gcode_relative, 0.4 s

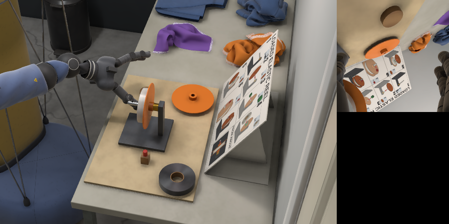R 540 67 883, 53 70 -48, -48 71 50, 152, tips 0 -92 177, 15 90 178, -15 91 178. Base. Camera 1365 -1050 2097, -39 60 -70, 83 55 1

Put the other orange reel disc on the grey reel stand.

G91 G1 X9.0 Y42.2 Z-11.4 A-11.3 B3.2 C11.2 S152.3
